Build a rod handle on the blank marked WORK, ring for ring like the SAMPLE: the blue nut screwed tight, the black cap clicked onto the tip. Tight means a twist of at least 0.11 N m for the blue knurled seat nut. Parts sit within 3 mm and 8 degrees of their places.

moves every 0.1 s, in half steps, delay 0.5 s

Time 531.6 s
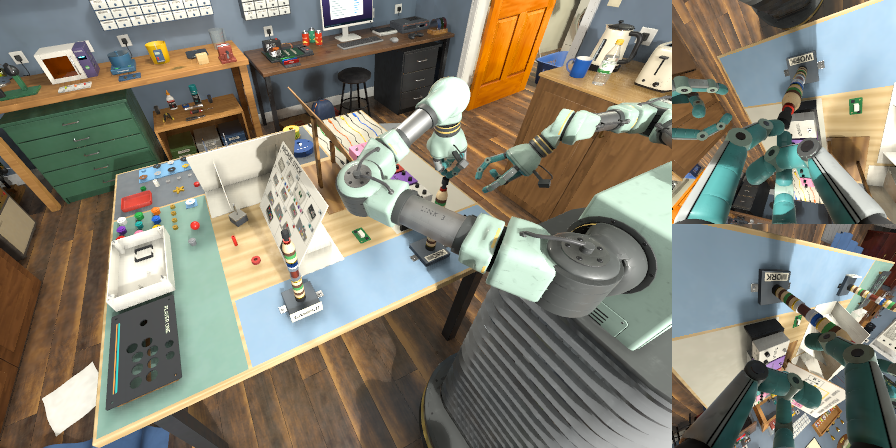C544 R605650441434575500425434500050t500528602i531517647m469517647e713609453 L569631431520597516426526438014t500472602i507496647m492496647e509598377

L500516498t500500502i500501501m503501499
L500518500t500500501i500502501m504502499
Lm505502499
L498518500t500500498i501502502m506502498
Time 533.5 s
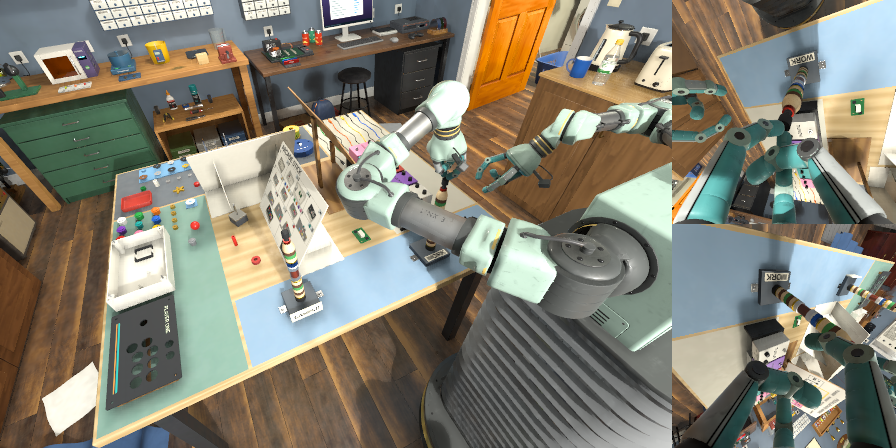C544 R605650441434575500425434500050t500528602i531517647m469517647e713609453 L569632431520596517426526438014t500472603i507496647m493496647e509600377

hold
Lt500500501
Lt500500501i499500500
Li508495500m492495500
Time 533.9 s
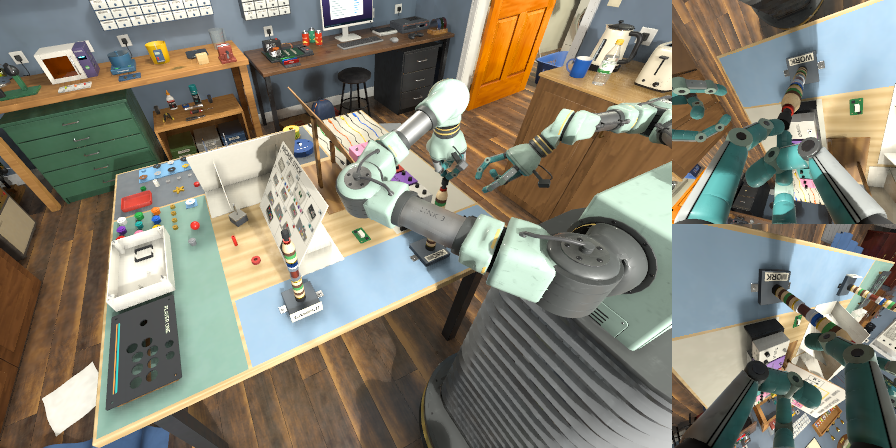C544 R605650441434575500425434500050t500528603i531517647m469517647e713609453 L569631431520597516426526438014t500472600i508496647m493496647e509599377

Lt500500498
Li508495499m492495499
Li510494501m491494500
Li510494501m490494501
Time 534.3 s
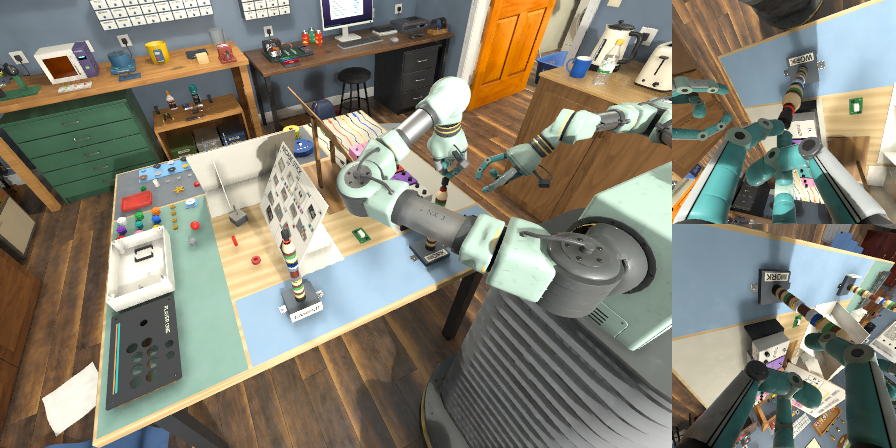C544 R605650441434575500425434500050t500528602i531517647m469517647e713609453 L569630431520597516426526438014t500472602i508496646m493496647e509599377

Lt500500501m492495501
hold
Lt500500502
hold
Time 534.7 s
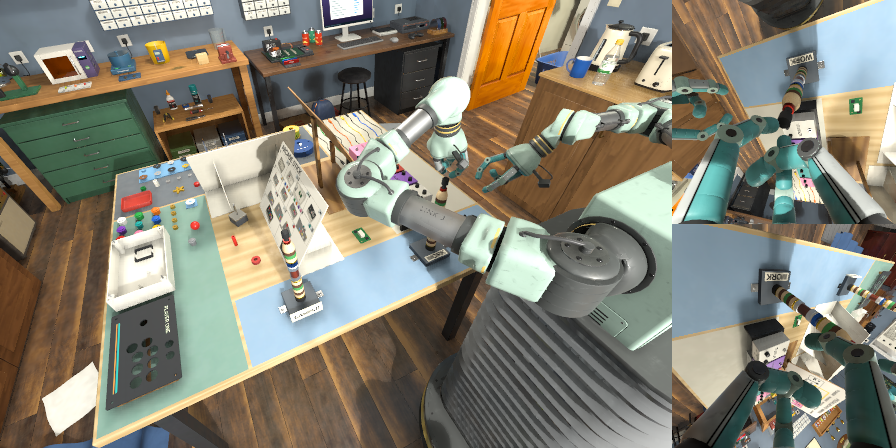C544 R605650441434575500425434500050t500528603i531517647m469517647e713609453 L569630431520597516426526438025t500472601i514492646m486492646e509599377

hold
L500508496
L500518496
L500524496
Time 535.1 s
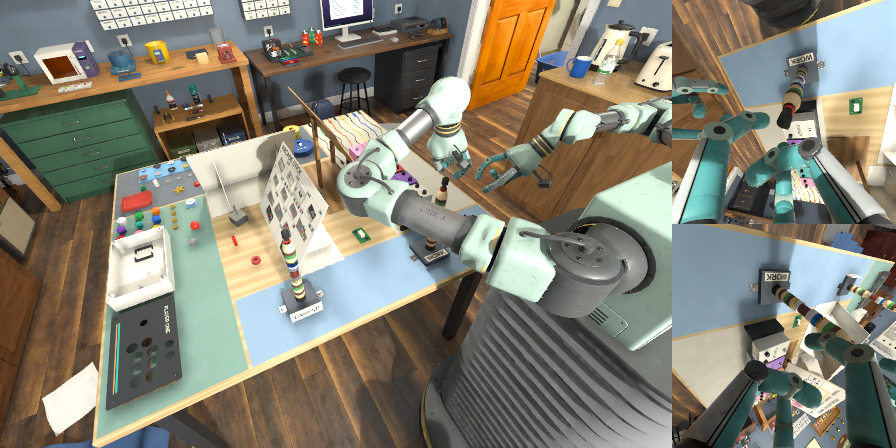C544 R605650441434575500425434500050t500528602i531517647m469517647e713609453 L569630431520597516426526438039t500472601i524486647m476486647e509599377

L500520496
L500514496
L500508496
L500504498
hold
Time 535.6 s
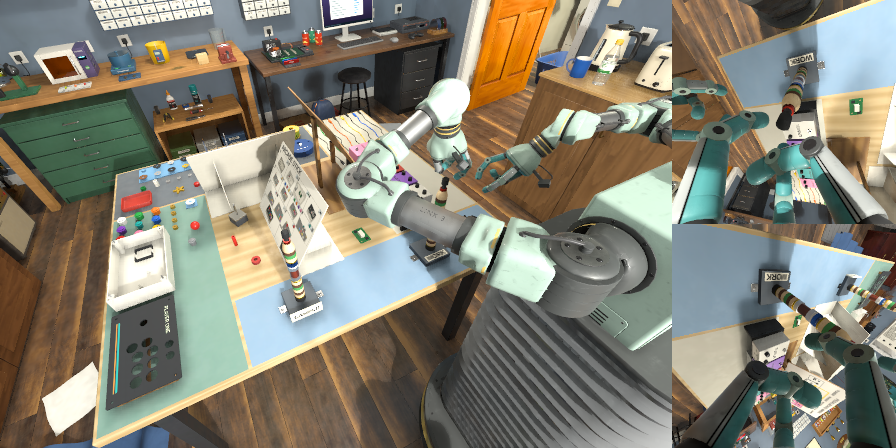C544 R605650441434575500425434500050t500528602i531517647m469517647e713609453 L569632431520597516426526438040t500472602i524486647m476486647e509600377

hold
hold
hold
Li497502501m503502501
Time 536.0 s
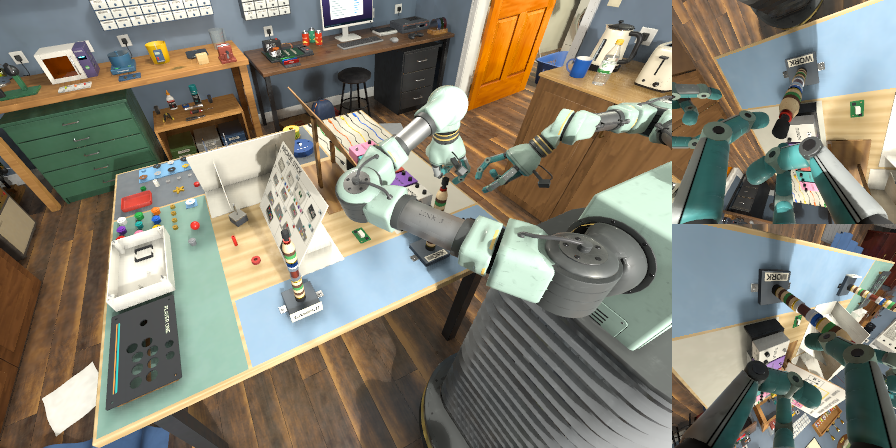C544 R605650441434575500425434500050t500528603i531517647m469517647e713609453 L569635431520597516426526438040t500472602i524486647m476486647e509602376

hold
Li497502501m503502501
Li497502501m503502501
Li497502501m503502501
Li496502500m504502500
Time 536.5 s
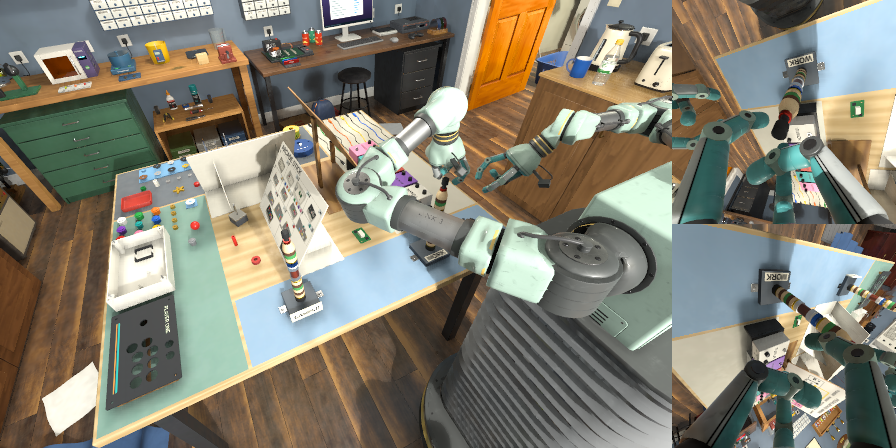C544 R605650441434575500425434500050t500528603i531517647m469517647e713609453 L569635431520597516426526438040t500472602i524486647m476486647e509603376

Li495503499m505503499
Li495503499m505503499
Li495503499m505503499
Li495503499m505503499
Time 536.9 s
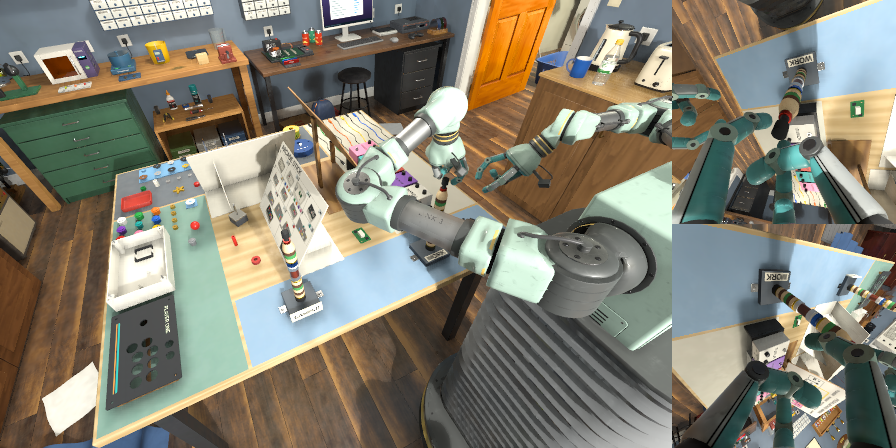C544 R605650441434575500425434500050t500528602i531517647m469517647e713609453 L569635431520597516426526438034t500472602i520489649m480488649e509603376

Li494502498m506503498
Li494502498
hold
hold
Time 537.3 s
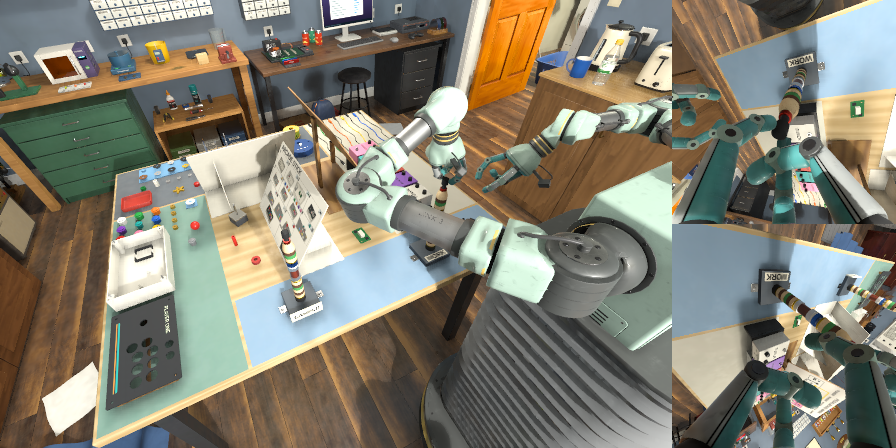C544 R605650441434575500425434500050t500528603i531517647m469517647e713609453 L569635431520597516426526438027t500472602i516491648m484491648e509603376

L500494496
L500492496
L500490496
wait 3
L498494496
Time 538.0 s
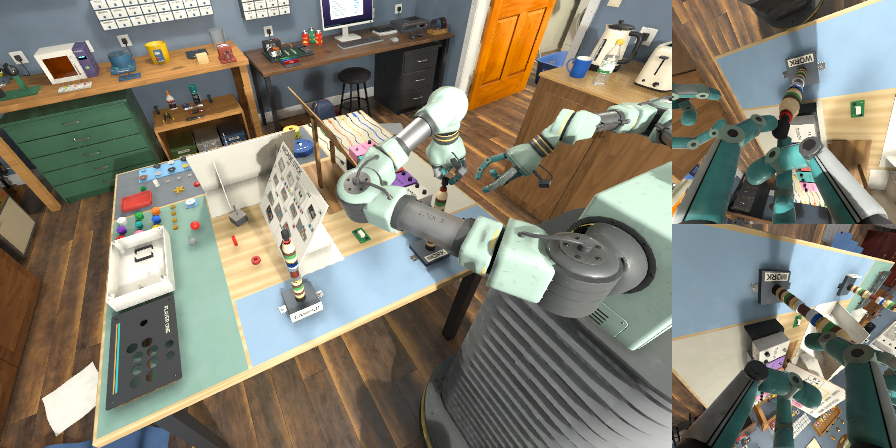C544 R605650441434575500425434500050t500528603i531517647m469517647e713609453 L569635431520597516426526438026t500472602i515492648m485492648e509603377

hold
hold
Li503498500m497498500
hold
Li503498500m497498500
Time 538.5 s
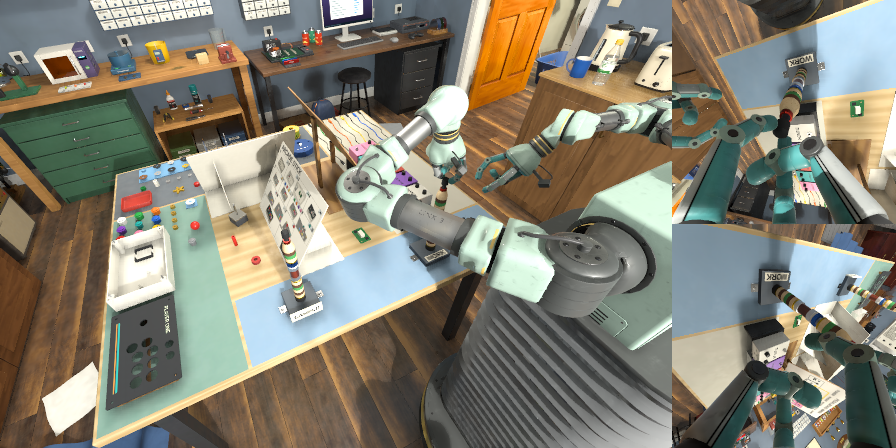C544 R605650441434575500425434500050t500528602i531517647m469517647e713609453 L569635431520597516426526438026t500472602i515492649m484492649e509602377

Li503498499m497498499
L502498498i503498499m497498499
Li503498499m497498499
Li503498499m497498499
Li503498499m497498499
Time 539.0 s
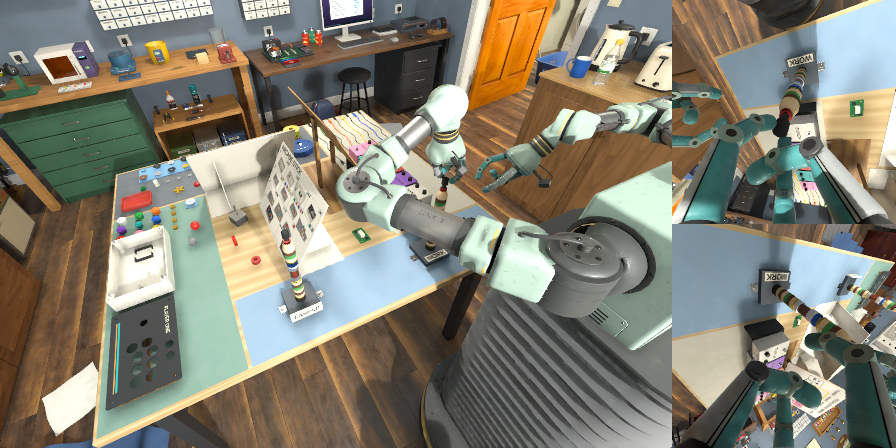C544 R605650441434575500425434500050t500528603i531517647m469517647e713609453 L569634431520597516426526438030t500472602i518490649m482491649e509602376

Lt500500499i503498499m497498499
Lt500499500i504498499m496497499
Lt500500501i504497500m496497500
Li505497500m495497500
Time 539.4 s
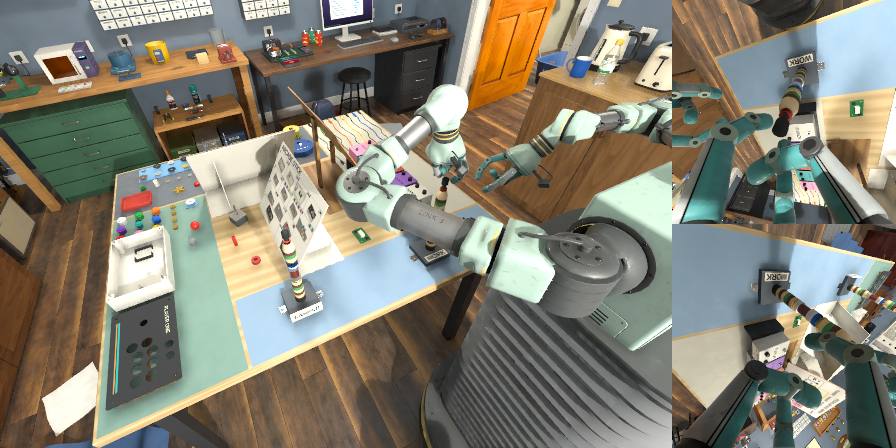C544 R605650441434575500425434500050t500528603i531517647m469517647e713609453 L569634431520597516426526438034t500472602i521488648m479489647e509602376

Li505497501m494497501
L498498496t500500499i504498500
L487494487t500500499
L472492474m499499500
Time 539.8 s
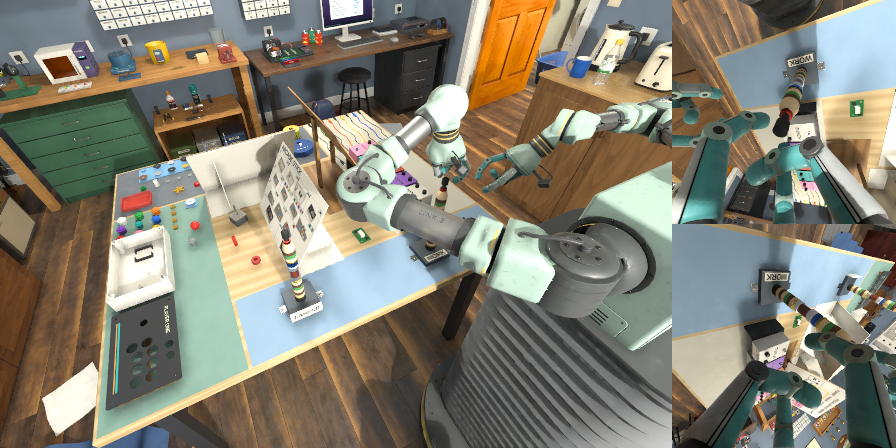C544 R605650441434575500425434500050t500528602i531517647m469517647e713609453 L569634431520597516426526438040t500472602i524486646m476487646e509602376

L453486459
L439486450e464502442
L424486445e457506426
L410490443e457508417
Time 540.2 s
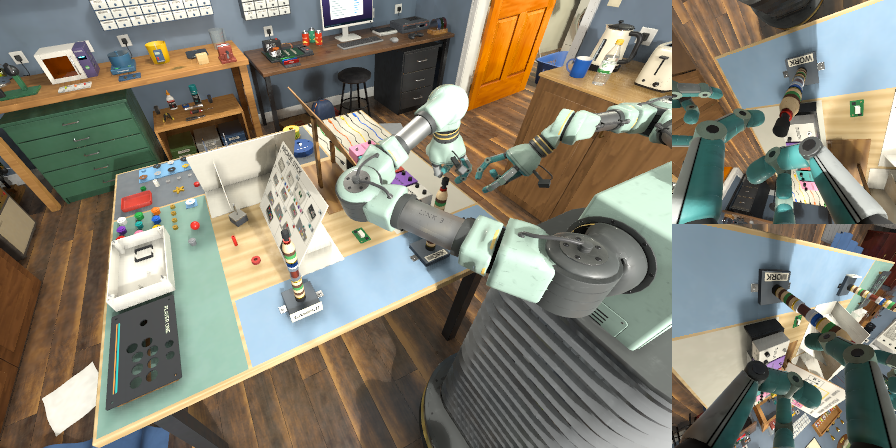C544 R605650441434575500425434500050t500528603i531517647m469517647e713609453 L569634431520597516426526438049t500472603i530483647m470483647e508602376

L400494444e458508408
L392494445e462512406
L390496447e468508408
L395498448e475506413
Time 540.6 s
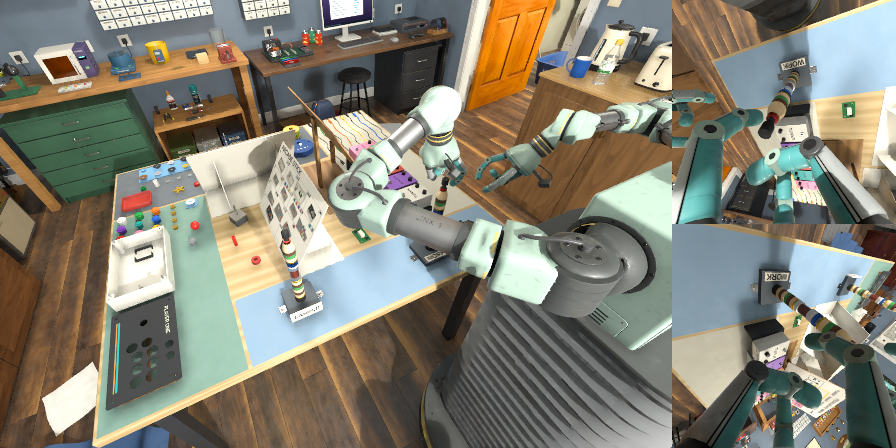C544 R605650441434575500425434500050t500528602i531517647m469517647e713608453 L560632424520597517426526438050t500472602i531482646m469482647e502601366

L405496454e481506425
L419498459e486502435
L436498468e491504452
L452496475
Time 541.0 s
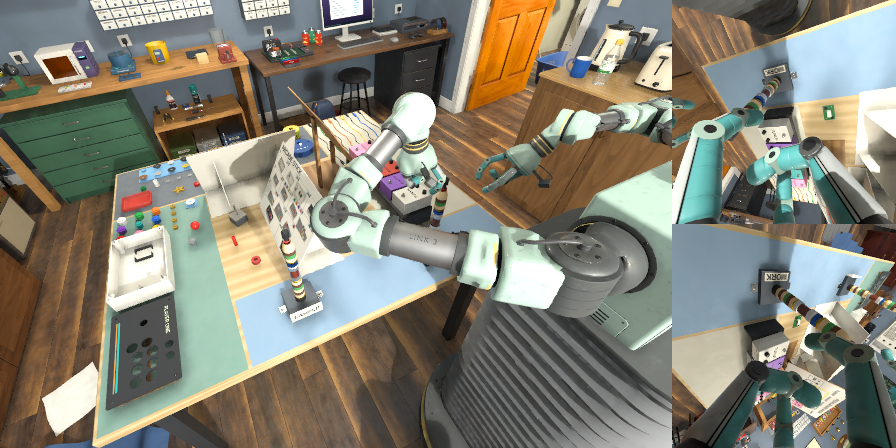C544 R605650441434575500425434500050t500528603i531517647m469517647e713608453 L546632416520597517426526438050t500472602i531482646m469482647e496602354

L473496486
hold
hold
L502498498
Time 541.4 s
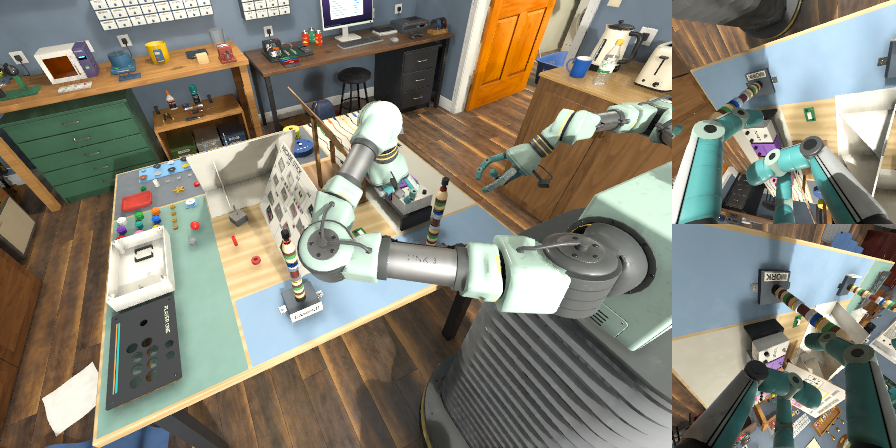C544 R605650441434575500425434500050t500528602i531517647m469517647e713609453 L527632407520597517426526438050t500472602i531482646m469482647e492603336

hold
hold
hold
hold
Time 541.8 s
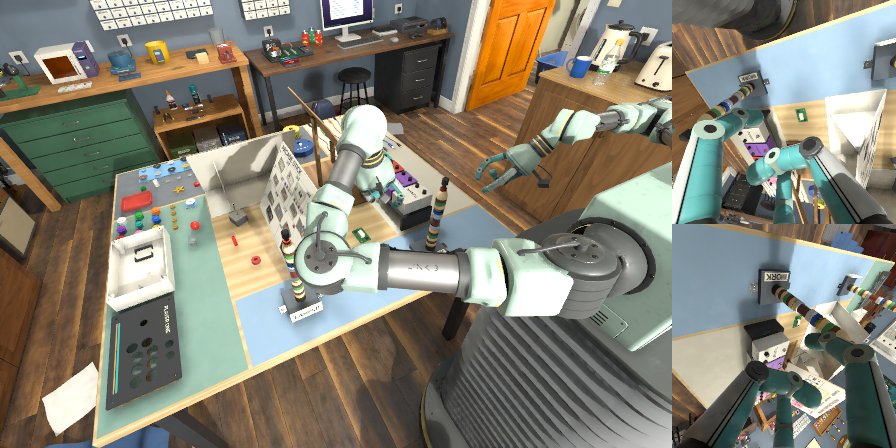C544 R605650441434575500425434500050t500528603i531517647m469517647e713609453 L522632405520597517426526438050t500472602i531482646m469482647e492603334

L504498500
hold
hold
hold
hold
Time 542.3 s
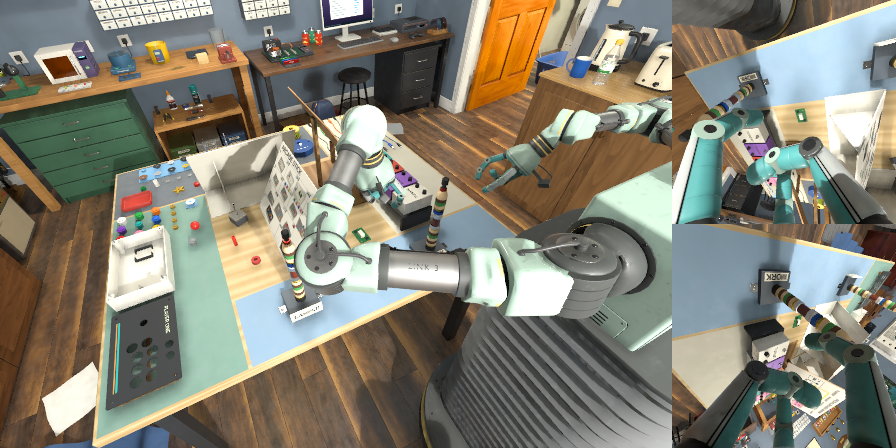C544 R605650441434575500425434500050t500528603i531517647m469517647e713609453 L522632405520597516426526438050t500472602i531482646m469482647e492603334

hold
hold
hold
hold
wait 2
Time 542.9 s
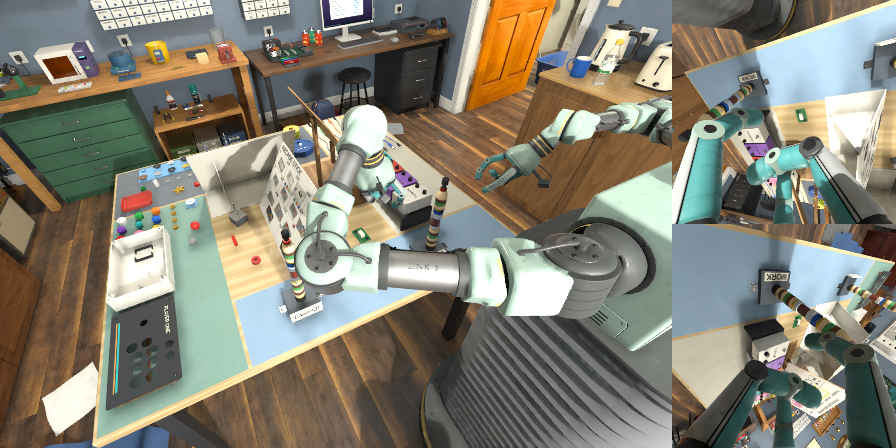C544 R605650441434575500425434500050t500528603i531517647m469517647e713609453 L522632405520597516426526438050t500472602i531482646m469482647e492603334

hold
hold
hold
hold
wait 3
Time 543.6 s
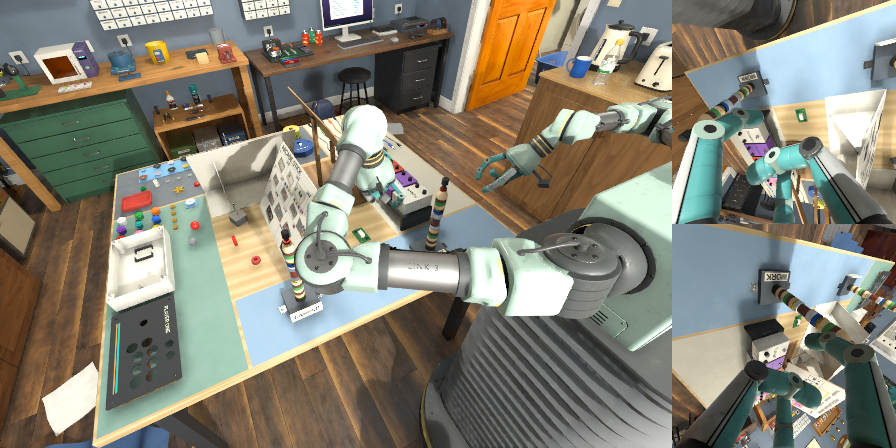C544 R605650441434575500425434500050t500528603i531517647m469517647e713609453 L522632405520597516426526438050t500472602i531482646m469482647e492603334

hold
hold
hold
hold
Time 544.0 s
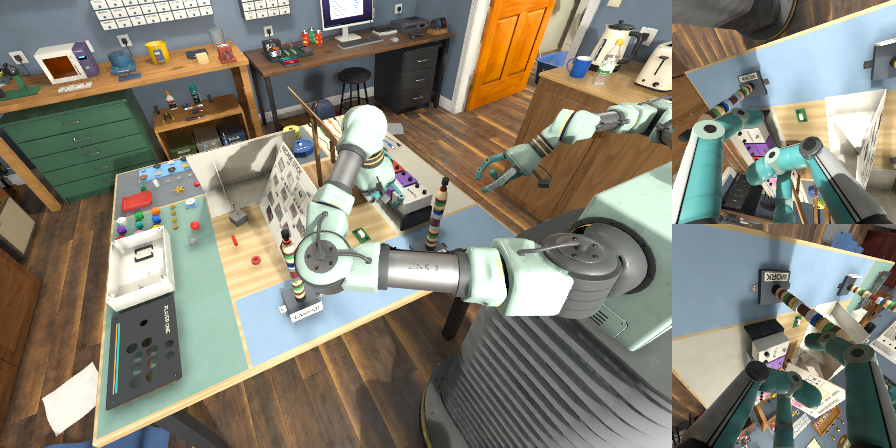C544 R605650441434575500425434500050t500528603i531517647m469517647e713609453 L522632405520597516426526438050t500472602i531482646m469482647e492603334

done
